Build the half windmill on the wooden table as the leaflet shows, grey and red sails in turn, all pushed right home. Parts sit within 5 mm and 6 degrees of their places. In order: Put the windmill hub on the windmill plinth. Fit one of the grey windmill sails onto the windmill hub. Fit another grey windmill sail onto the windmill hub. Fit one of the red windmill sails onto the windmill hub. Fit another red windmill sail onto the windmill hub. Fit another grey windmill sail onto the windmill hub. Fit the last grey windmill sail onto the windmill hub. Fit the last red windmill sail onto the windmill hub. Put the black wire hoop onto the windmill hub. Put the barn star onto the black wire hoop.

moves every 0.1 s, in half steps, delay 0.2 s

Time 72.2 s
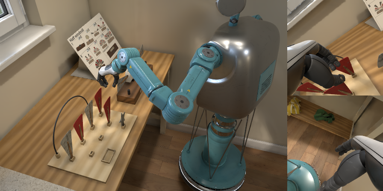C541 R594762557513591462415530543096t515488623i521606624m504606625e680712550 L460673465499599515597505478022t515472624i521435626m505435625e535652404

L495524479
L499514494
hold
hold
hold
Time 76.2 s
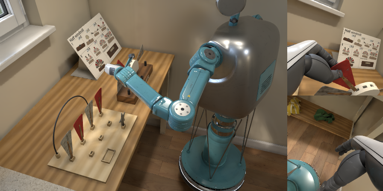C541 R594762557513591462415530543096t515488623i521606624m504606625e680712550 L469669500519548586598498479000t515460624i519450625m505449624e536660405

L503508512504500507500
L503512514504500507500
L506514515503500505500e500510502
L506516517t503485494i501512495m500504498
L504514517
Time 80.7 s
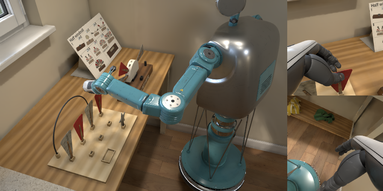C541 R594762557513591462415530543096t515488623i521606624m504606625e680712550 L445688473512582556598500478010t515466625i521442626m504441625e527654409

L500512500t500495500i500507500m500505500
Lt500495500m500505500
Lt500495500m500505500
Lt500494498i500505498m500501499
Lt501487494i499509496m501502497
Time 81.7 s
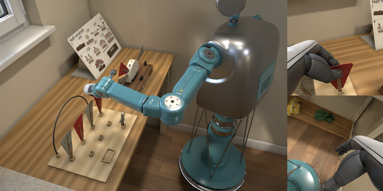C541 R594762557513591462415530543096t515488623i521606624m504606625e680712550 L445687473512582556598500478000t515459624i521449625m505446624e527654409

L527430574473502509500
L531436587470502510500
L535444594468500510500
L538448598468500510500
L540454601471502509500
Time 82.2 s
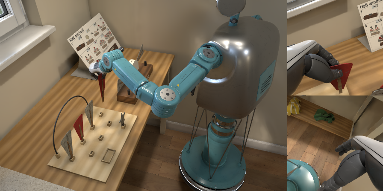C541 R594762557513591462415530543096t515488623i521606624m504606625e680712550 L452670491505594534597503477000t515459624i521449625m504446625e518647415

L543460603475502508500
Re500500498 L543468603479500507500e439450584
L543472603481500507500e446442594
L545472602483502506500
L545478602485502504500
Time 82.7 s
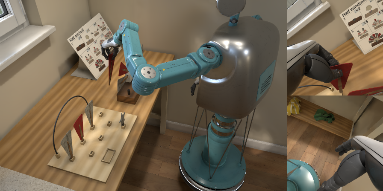C541 R594762557513591462415530543096t515488623i521606624m504606625e680712550 L464659520497599511597506476000t515459624i521449625m504446625e501634436

L545480602486500503500
L547482604489500505500
L547484604489500505500e493454617
L547486604487502505500e504456621
L547490604487502505500e513466625
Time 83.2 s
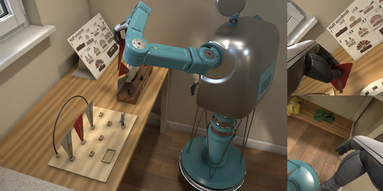C541 R594762557513591462415530543096t515488623i521606624m504606625e680712550 L475655545493600500597507475000t515459624i521449625m504446625e494621466

L549496603486500503500e523474622
L549502603486500503500e534480625
L549508603487502505500e543486621
L550524599485502508500
L548540591484500508500
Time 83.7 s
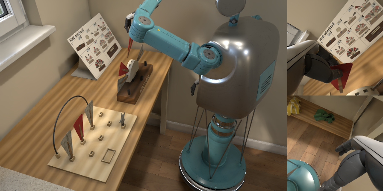C541 R594762557513591462415530543096t515488623i521606624m504606625e680712550 L488654572489599487596507474000t515459624i521449625m504446625e502614499

L540552574485500506500
L530556554489502505500
L517546527493502504500
L506532507t503484494
L500516498
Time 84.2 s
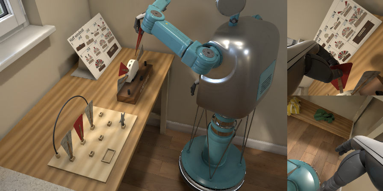C541 R594762557513591462415530543096t515488623i521606624m504606625e680712550 L497666588484595475596509472000t515459624i521449625m504446625e513621521

L500506498
hold
hold
L497504497500496500500
L496508491500492502500
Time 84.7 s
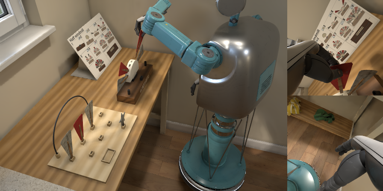C541 R594762557513591462415530543096t515488623i521606624m504606625e680712550 L497669588484595475596509472000t515459624i521449625m504446625e513622521

L495512487499492502500
L494512485498492500500
L494512483
L494514483
L494514483
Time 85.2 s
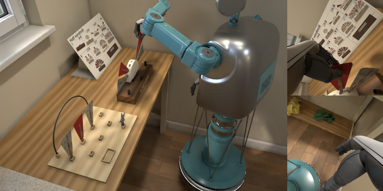C541 R594762557513591462415530543096t515488623i521606624m504606625e680712550 L496672585485595473597509478000t515459624i521449625m504446625e511623520

L496516483e487500483
L496516483e490496484
L496512485e491500488
L496506491
hold
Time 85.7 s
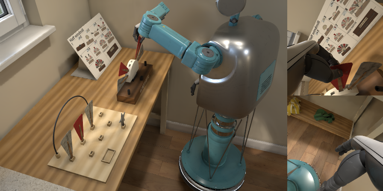C541 R594762557513591462415530543096t515488623i521606624m504606625e680712550 L494676580485595474597510478000t515459624i521449625m504446625e508623517

hold
hold
L500502500498500500500t502492497i500506498m500503499
L500502500496500501500t499500500i500501500m500501500
Lt500501500i500499500m500499500
Lt500501500i499498500m500498500
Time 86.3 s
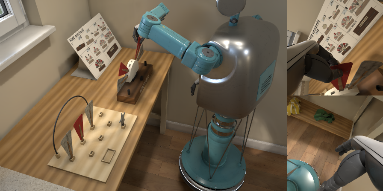C541 R594762557513591462415530543096t515488623i521606624m504606625e680712550 L494676580484595472597510478000t515461624i521448626m504446625e508624517

L500500500t500501500i500498500m500497500
Lt500502500i500497500m500497500
L500496502t500508500i500490500m500492500
L501492504t500509500i500489500m500492500
L504482507
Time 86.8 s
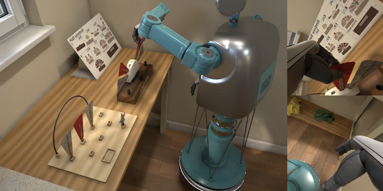C541 R594762557513591462415530543096t515488623i521606624m504606625e680712550 L494676580484595472597510478007t515464624i521443626m504441625e508624517

L505468513t500504500m500497500
L503444512504500499500
L498426500505502497500
L483424465511502495500e484448444
L470436433515502496500e468442407
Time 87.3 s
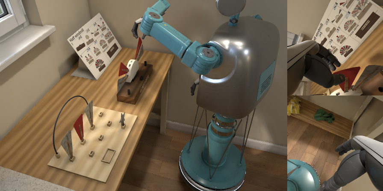C541 R594762557513591462415530543096t515488623i521606624m504606625e680712550 L495664582485595474597509478022t515471624i521435626m504435625e510619517

L462458409515500496500e457464387
L460478401513500495500e453492380
L459492397513500493500e456508377
L459496395511500495500e466514377
L461502395511500495500e476522376
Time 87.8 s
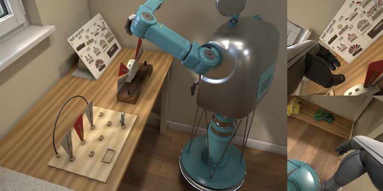C541 R594762557513591461415530543096t515488623i521606624m504606625e680712550 L484654557490599489597508478022t515471624i521435626m504435625e499612488

L461506396509500496500e485532378
L459506397509502496500e496536379
L459506397509502496500
L461508396509500496500
L461512396509500496500
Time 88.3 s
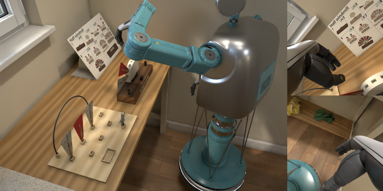C541 R594762557513591462415530543096t515488623i521606624m504606625e680712550 L475655532493600498597507477022t515471624i521435626m504435625e496621455

L457512397507500496500
L457514397508500498500
L458516399508500498500
L458516399507500496500
L456516400507500496500
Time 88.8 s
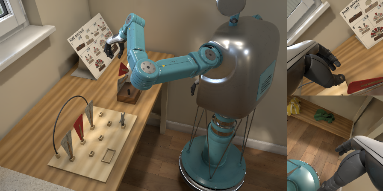C541 R594762557513591462415530543096t515488623i521606624m504606625e680712550 L464659505496600506597506477022t515471624i521435626m504435625e505636429

L456520400508500498500
L456522400506500499500
L454524402504500499500e541540467
L453526407504500499500
L454528409504500499500
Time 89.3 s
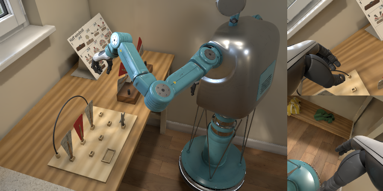C541 R594762557513591462415530543096t515488623i521606624m504606625e680712550 L452664479498599512597504477022t515471624i521435626m504435625e518648415

L456532410504500499500
L457534414
L462538425502500500500e511516495
L470540438
L482534461
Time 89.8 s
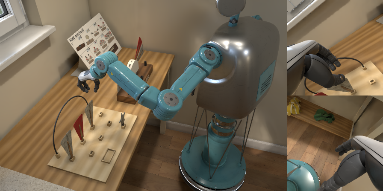C541 R594762557513591462415530543096t515488623i521606624m504606625e680712550 L440673456500599515597504477022t515471624i521435626m504435625e523653411

L491528482
L497516497
hold
hold
hold
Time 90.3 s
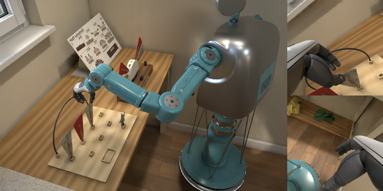C541 R594762557513591462415530543096t515488623i521606624m504606625e680712550 L438679451499599515597504477022t515471624i521435626m504435625e525654410

hold
L500510498504500499500t500497500i500504500m500502500
L501524498506498499500t500495500i500506500m500504500
L502540500t500495500i500506500m500504500
L500546502502500500500t500496500i500506500m500505500
L500538500t500496500i500506500m500505500
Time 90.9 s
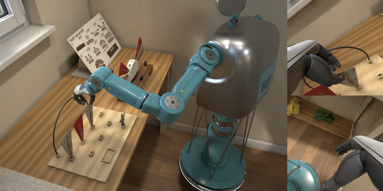C541 R594762557513591462415530543096t515488623i521606624m504606625e680712550 L438684450500598518597504478013t515467624i521440626m504438625e526655410

L500526500t500496500i500507499m500505500
L502514500t500496500i500506499m500505500
Lt500496500m500505500
Lt500496500i500502500m500505500
Lt500497499i500502499m500500499
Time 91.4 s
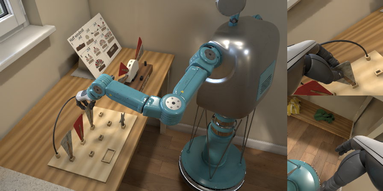C541 R594762557513591462415530543096t515488623i521606624m504606625e680712550 L438690451500598518597504478000t516462625i521448625m504446625e527656409

Lt501491496i499506497m500501498
L498498500t501485494i499510496m500503498
L498482500t501485494i499510496m500504498
L501462504m500505498
L508442523497500503500i499510496e491494504
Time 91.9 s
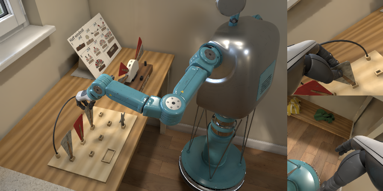C541 R594762557513591462415530543096t515488623i521606624m504606625e680712550 L438688451500598518597504478000t515460624i521450625m504447625e527655409

L516428545493500504500e480492511
L524426570489500505500
L530430583486500503500
L534440592486502503500
L535446596488502503500
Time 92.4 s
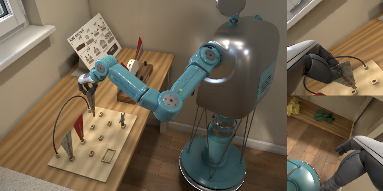C541 R594762557513591462415530543096t515488623i521606624m504606625e680712550 L442671464497599511597506477000t515460624i521450625m504447624e522651412

L536454600490500502500
L538456602490500502500
L538458602492500502500
L538460602492500502500
L538464602494502501500
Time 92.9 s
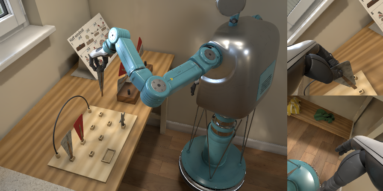C541 R594762557513591462415530543096t515488623i521606624m504606625e680712550 L452658490494600502597507477000t515460624i521450625m504447624e509640423

L539464602494502501500e461442572
L541466603494500501500
L541464603493500504500
L541470603493500504500
L543472603492500502500
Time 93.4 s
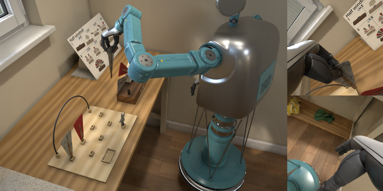C541 R594762557513591462415530543096t515488623i521606624m504606625e680712550 L463649517491600495597507476000t515460624i521450625m504447624e499626444

L545476604492500502500t502485495i499511495m501503499e492448605
L547480604493500504500e503448607
L551486603491502504500
L553494602491502504500
L554506600489500505500e531460612
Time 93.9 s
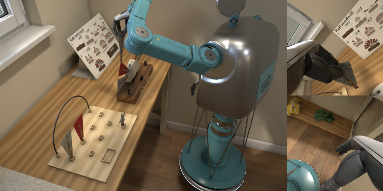C541 R594762557513591462415530543096t515488623i521606624m504606625e680712550 L477643547488598487596508475000t515460624i522450625m505447625e497612472

L555518593489500505500e540462607
L552526582489500505500e542472592
L544534565491502504500e536486577
L526534539
L510528514498500500500
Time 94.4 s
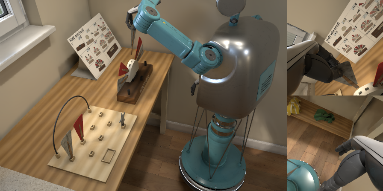C541 R594762557513591462415530543096t515488623i521606624m504606625e680712550 L489648567484596477596510474000t515460624i522450625m505447625e507605499

L500516500
hold
hold
L500500500
L500502500
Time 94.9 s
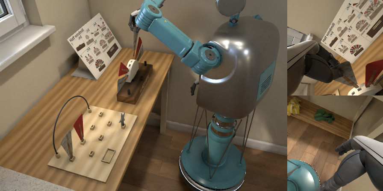C541 R594762557513591462415530543096t515488623i521606624m504606625e680712550 L490652569484596476596510474000t515460624i522450625m505447625e507606501

L500506498500496502500
L499512496501492504500
L501518496499490504500e504500509
L501522496499490504500t503485494m500505497e508494508
L499520494e505494503
L498520490e499498496
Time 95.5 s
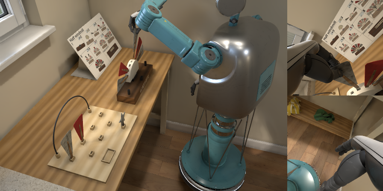C541 R594762557513591462415530543096t515488623i521606624m504606625e680712550 L490655568483595475597512480000t515460624i522450625m505447625e508606503

L497522488e496500493
L497524488
L496522491
L496520491
L499512494
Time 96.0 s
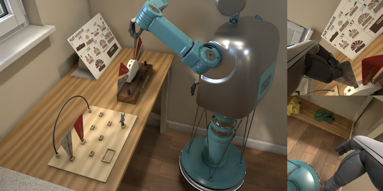C541 R594762557513591462415530543096t515488623i521606624m504606625e680712550 L489661565483595475597513481000t516460624i522450625m504447625e507607501

hold
hold
hold
L500502500498498500500t502489496i498508497m500503499
L500502500496498501500t501496499i499503499m500501500
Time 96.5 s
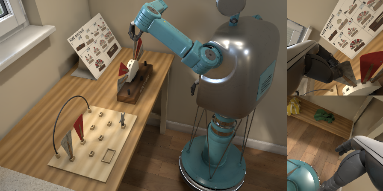C541 R594762557513591462415530543096t515488623i521606624m504606625e680712550 L489663564483595475597513481000t516460624i522450625m504447625e506607501

Lt500501500i501500500m500499500
Lt500501500i501499500
L498500499t500502500i500498500m500498500
L498496500t500502500i500497500m500497500
L501480506t500506500i500492500m500494500
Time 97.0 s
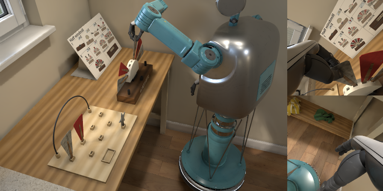C541 R594762557513591462415530543096t515488623i521606624m504606625e680712550 L489663564482595474597513481002t516463624i522448625m504445625e507608502

L502462508t500509500i500488500m500491500
L494440500t500507500
L481426484500502500500m500495500
L463426460e500470451
L447436439i499499500e491478432
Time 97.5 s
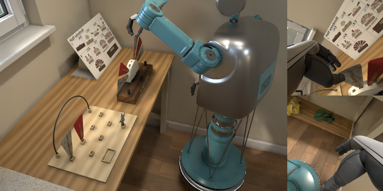C541 R594762557513591462415530543096t515488623i521606624m504606625e680712550 L486649563482595474597513481021t515471624i522436625m504435625e508604499

L441450422e483490418
L440466410e481498410
L446482402e481506404
L451494397e483518401
L453504397498500499500e487526400
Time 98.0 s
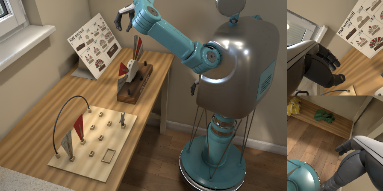C541 R594762557513591462415530543096t515488623i521606624m504606625e680712550 L473639543482595474597513481022t515471624i521435625m504435625e504601477

L455508396e491532401
L459512395e495540402
L460516393e500548405
L461518395e505554408
L461518395
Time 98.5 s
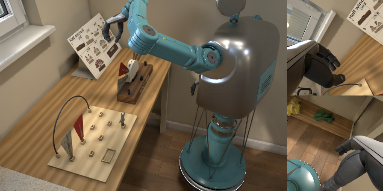C541 R594762557513591462415530543096t515488623i521606624m504606625e680712550 L460642512483595473597512480022t515472624i521435625m504435625e502611451

L462522394498502500500
L462524394
L463524396e517582438
L463524396
L462526394498500499500
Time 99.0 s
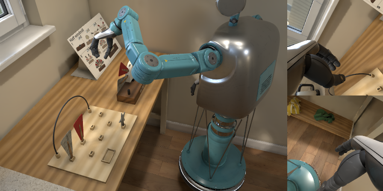C541 R594762557513591462415530543096t515488623i521606624m504606625e680712550 L450648484482595473597512479022t515472624i521435625m504435625e506630430

L464524394
L464526394
L464526394
L465526395498500500500
L465528395
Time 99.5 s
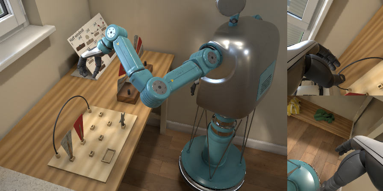C541 R594762557513591462415530543096t515488623i521606624m504606625e680712550 L441654458483595473597511479022t515472624i521435625m504435625e514646418

L463528396498500500500
L465528395
L465530395498502500500
L465530395496502501500e507516496
L465536397496502499500e502510500
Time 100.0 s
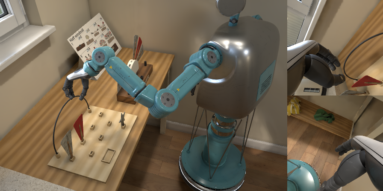C541 R594762557513591462415530543096t515488623i521606624m504606625e680712550 L431662430483594472597511478022t515472624i521435625m504435625e520653413

L469542403496504499500e502506500
L475552420494504500500e501502498
L481558443494504500500e504508499
L490550470496502499500
L497534488
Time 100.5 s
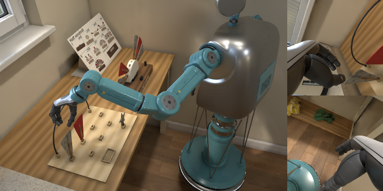C541 R594762557513591462415530543096t515488623i521606624m504606625e680712550 L424675406484593468596508475022t515472624i521435625m504435625e521655413

L500518498498500500500
hold
hold
hold
L500510500502500500500t500495500i500505500m500504500
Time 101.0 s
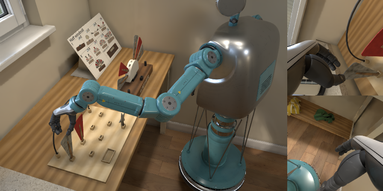C541 R594762557513591462415530543096t515488623i521606624m504606625e680712550 L423679405484593467596508474022t515472624i521435625m504435625e522657413

L500524500504500499500
L500538500t500495500i500505500m500504500
L500546500t500496500i500505500m500504500
L500538500t499496500i500505500m500504500
L500524500t499496500i500505500m500504500
L500512502t500496500i500506500m500504500
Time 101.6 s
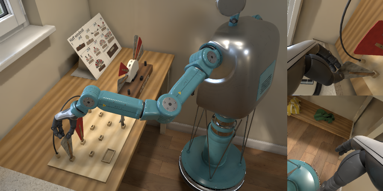C541 R594762557513591462415530543096t515488623i521606624m504606625e680712550 L423688405485594468596507474009t516465624i521442626m504440625e523659412

Lt500496500i500506500m500504500
L500500500t500496500m500504500
Lt500500499i500502499m500504500
Lt501496498i500505498m500500499
L500496500t501489496i499508497m500501499
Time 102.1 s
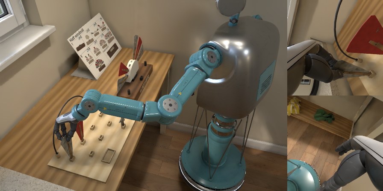C541 R594762557513591462415530543096t515488623i521606624m504606625e680712550 L423690405484594469596508474000t515462625i521449626m504447625e524659412

L500482500t502481493i499509496m500503498
L503464503t502480492i499509496
L523446519504500499500t502481493e506508499
L544438536506500499500t503482494
L562442550508500498500
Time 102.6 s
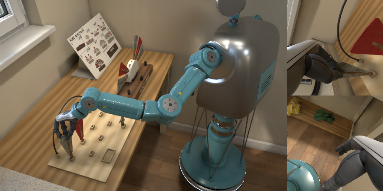C541 R594762557513591462415530543096t515488623i521606624m504606625e680712550 L424685406484594469596508474000t514461624i521452625m504448624e524659412

L575450559510500498500t503482493
L580454564511500495500e525522492
L580458570511500495500e517518496
L575460576515500494500e508514500
L572464581517500494500e504504499
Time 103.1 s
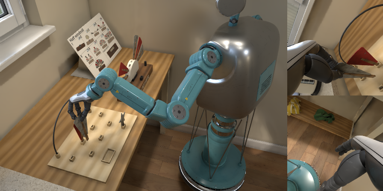C541 R594762557513591462415530543096t515488623i521606624m504606625e680712550 L442671421485596477596509475000t514461624i521452625m504447624e531664409

L567466586519500493500e503490495
L564468589521500493500
L561470592523500492500
L557472593525500492500e491478498
L553474596525500492500t504482493i499507497m500504498e486476502
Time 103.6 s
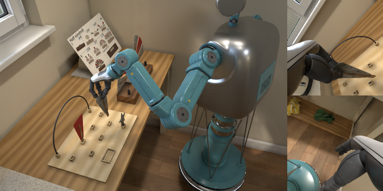C541 R594762557513591462415530543096t515488623i521606624m504606625e680712550 L460661443489599492597508476000t514461624i521452625m504447624e531663409

L552476598525500492500e477478508
L549476601525500492500e469476514
L545478604521500493500
L538476606517500496500
L528478608514500497500
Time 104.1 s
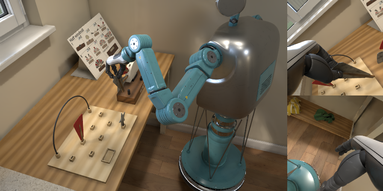C541 R594762557513591462415530543096t515488623i521606624m504606625e680712550 L475654473496599514597507478000t514461624i520452625m504447624e525656411

L516480611509500496500
L504482613
L492486612496502501500
L480490608491502504500
L478500599489500505500e452430580
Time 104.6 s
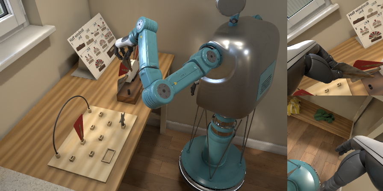C541 R594762557513591462415530543096t515488623i521606624m504606625e680712550 L479649499498598520598506479000t514461624i520452625m504447624e509638423

L482510583490500502500e465448571
L489518552
L496522526499500502500
L500514506
hold
